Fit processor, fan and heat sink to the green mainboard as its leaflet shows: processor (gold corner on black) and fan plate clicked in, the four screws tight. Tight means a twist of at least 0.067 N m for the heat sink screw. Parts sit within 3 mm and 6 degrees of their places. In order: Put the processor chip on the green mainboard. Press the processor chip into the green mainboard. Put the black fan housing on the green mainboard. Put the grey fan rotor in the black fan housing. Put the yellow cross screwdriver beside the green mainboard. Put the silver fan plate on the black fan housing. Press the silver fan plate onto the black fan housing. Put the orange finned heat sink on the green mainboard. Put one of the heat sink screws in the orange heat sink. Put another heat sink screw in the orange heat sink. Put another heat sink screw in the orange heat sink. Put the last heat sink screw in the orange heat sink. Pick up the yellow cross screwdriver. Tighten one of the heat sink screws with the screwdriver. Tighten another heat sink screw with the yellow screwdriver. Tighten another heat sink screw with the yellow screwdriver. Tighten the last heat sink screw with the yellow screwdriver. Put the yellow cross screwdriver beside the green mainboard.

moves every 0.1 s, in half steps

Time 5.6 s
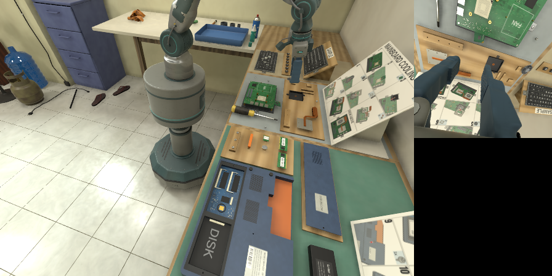C546 R596606442520598506527488596046e507500477

R482584510
R479598511
R478598513
R481586512
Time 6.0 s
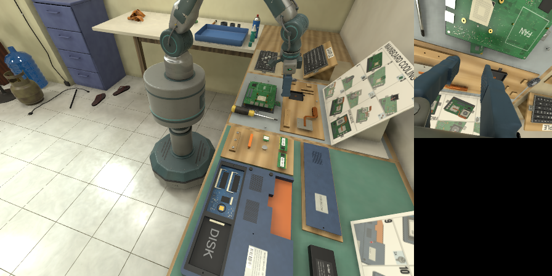C546 R593624444520598507527488596046e513503475

R485564510
R490544508
R495520504
hold
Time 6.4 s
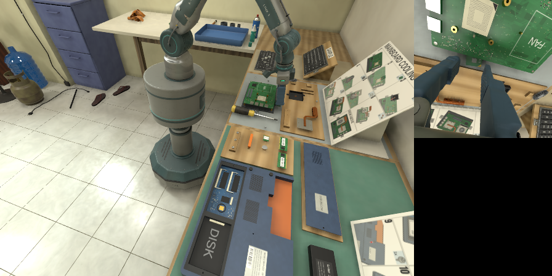C546 R591635445520598507527488596046e516506473

hold
hold
hold
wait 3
R497502501500498493493
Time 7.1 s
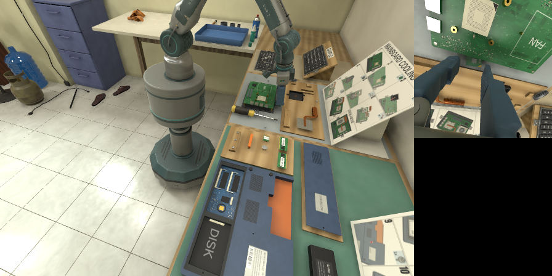C546 R591635445520598507526488596046e516506473

R497504501499494486500
R496506500498492480500
R497506501498494480500
R497510501499496486500
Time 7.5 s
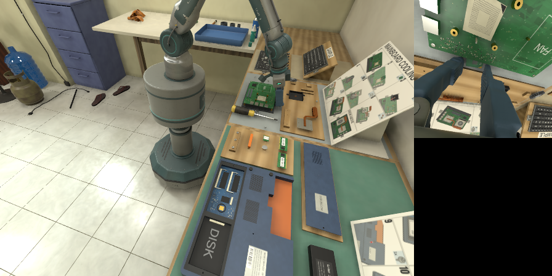C546 R591636445532594507521486597039e514505472

R497510501499498490500
R497510501
R497508501
hold
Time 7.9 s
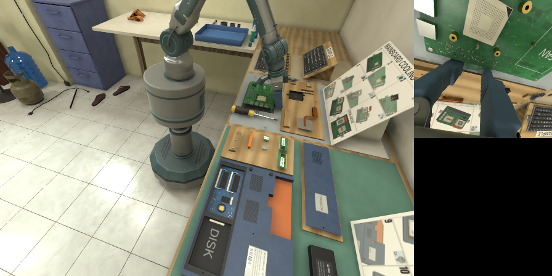C546 R590638444535593507520486597039e514506471

hold
R499500502
hold
hold
R499500502502500501493
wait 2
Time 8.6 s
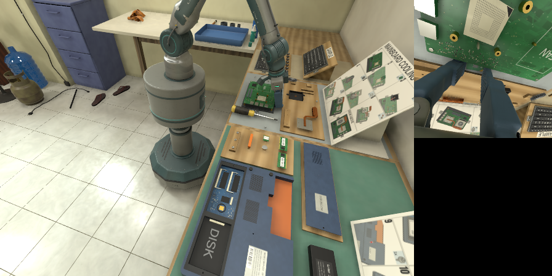C546 R590639444534594507520486597034e515506471

R498500503500500500497
hold
hold
R501494503
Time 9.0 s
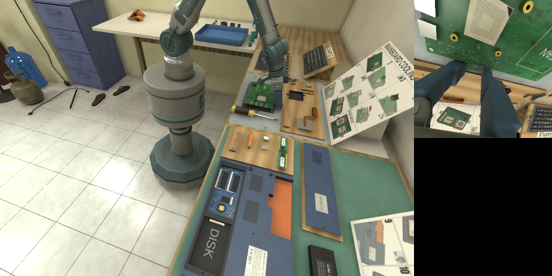C546 R590639444534594507520486597033e515506471

R503490502501500498500
R511486497499502497500
R518486494498506499500
R529488492500514500500
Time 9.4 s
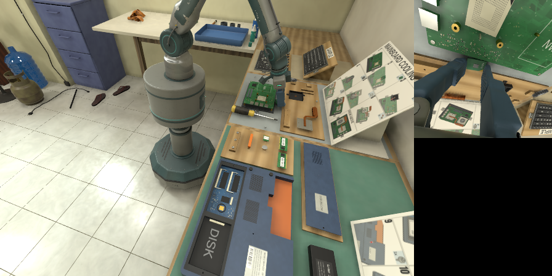C546 R593637443535594506522486596033e515506471

R535492488500518500500
R533494487500520500500
R528494489500516500500
R516496496499510497500
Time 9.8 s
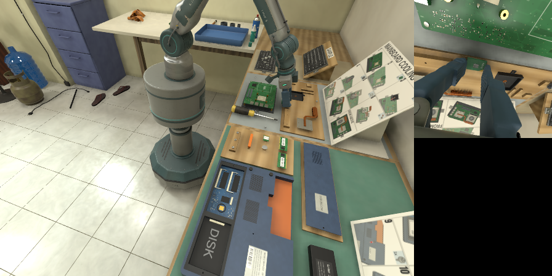C546 R600636441535594502534485593033e518507471

hold
R499496502
R497496501500500500500
hold
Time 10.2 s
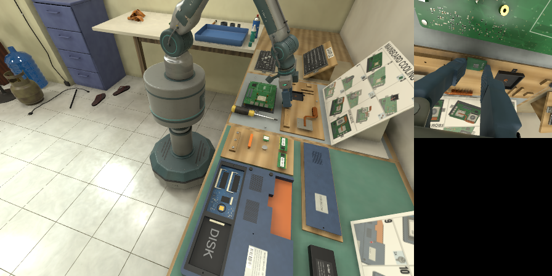C546 R600636441536593501535485593033e518508471

R499498502
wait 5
R497502501
R497506501
hold
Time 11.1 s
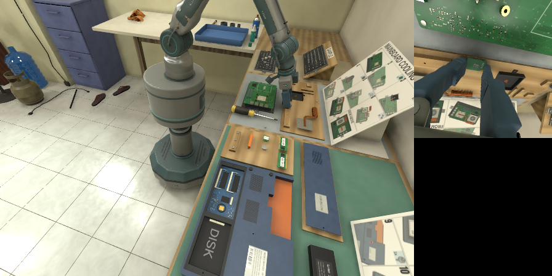C546 R600637441536593501535485593033e518508471

hold
hold
R496498502500500500504
hold
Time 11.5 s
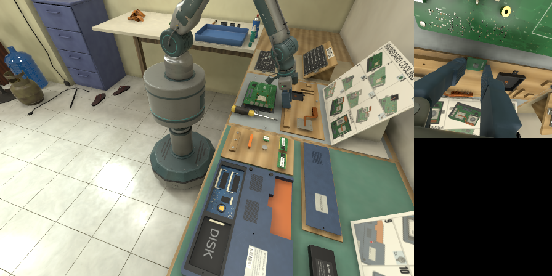C546 R600637441536593501535485593037e519508471

hold
hold
R499498502
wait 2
R499482502504516500500
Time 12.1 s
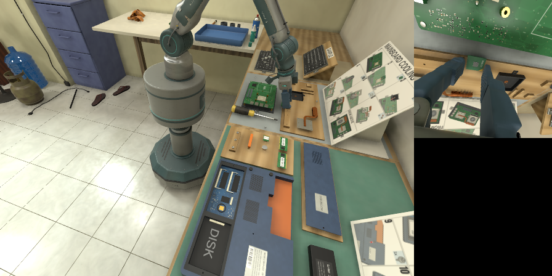C546 R600637441535593501535485593037e518508471

R502468501510534499500
R501464498516556500500
R500476496523570505508
R500486493526580507500
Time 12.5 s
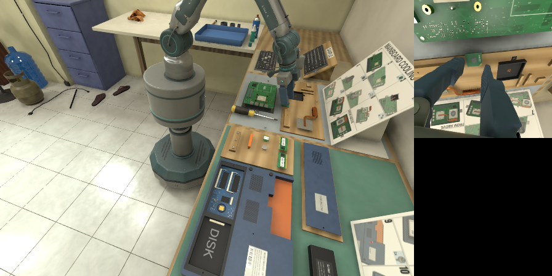C546 R600632440534594499564477574037e516506473

R501490491525582506500
R501492491523584505500
R501492491520584505500
R499496490520584505500
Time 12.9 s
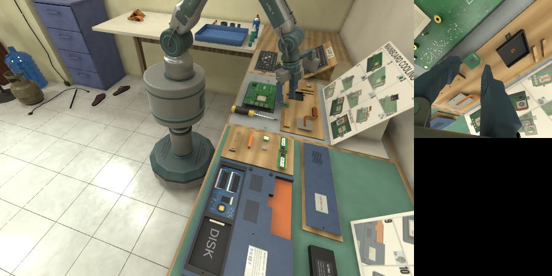C546 R600631438529596497593473523045e517507473

R500500488517582506500
R498512492513570506500
R499522497509552505500
R497516501505528503500
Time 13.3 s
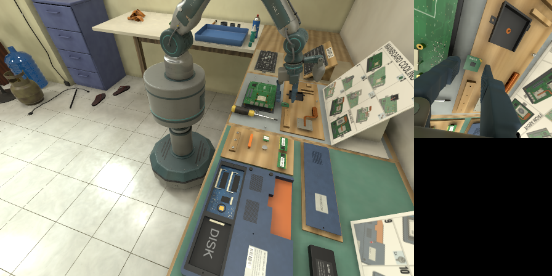C546 R600633436522597494594477474045e520509472

hold
R496498502
hold
hold
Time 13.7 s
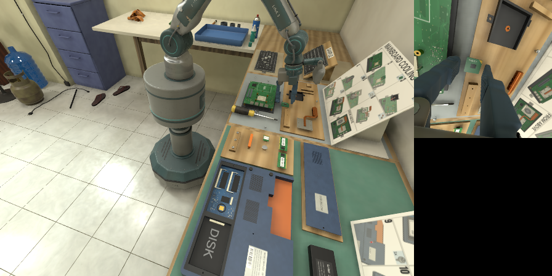C546 R600634436522597493593477470045e521509472

hold
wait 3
R498506499500506500492
R497516498500510500500
R497520501500510500500
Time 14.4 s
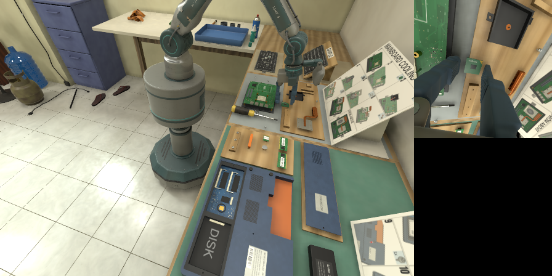C546 R600636436521597493592478467044e522510472

R497514501
R497508501
R496506502
hold
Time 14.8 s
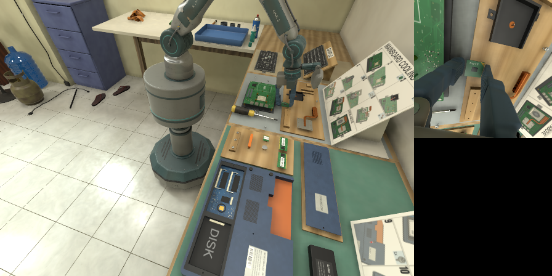C546 R600639436521597492591477464037e523511471

hold
hold
R499498502500500500493
hold
hold
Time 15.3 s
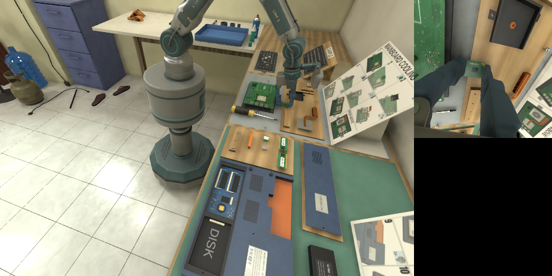C546 R600639436521598492591478465033e523511471

hold
hold
R497498501498500499496
hold
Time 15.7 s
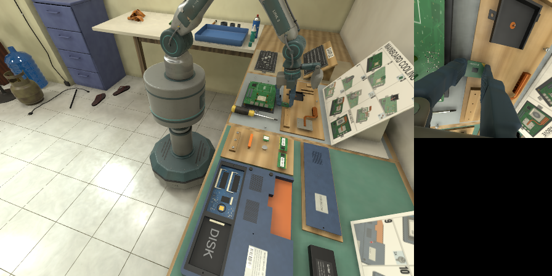C546 R600639436521597492591477465033e523511471

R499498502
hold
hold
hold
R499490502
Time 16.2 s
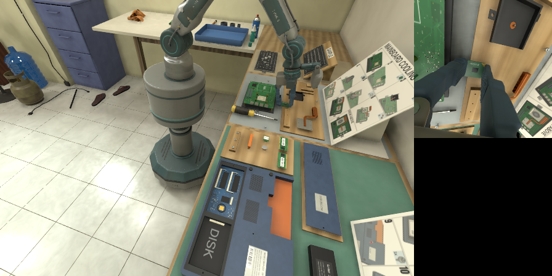C546 R600639436521597492591477465033e523511472

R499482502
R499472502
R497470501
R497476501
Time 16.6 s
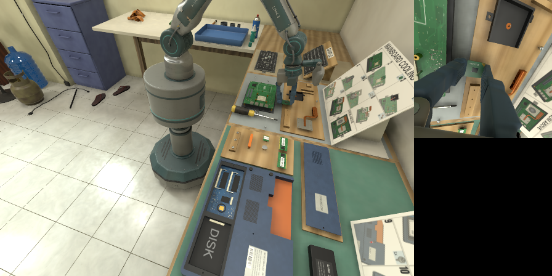C546 R600635436521597492591477465033e521509473

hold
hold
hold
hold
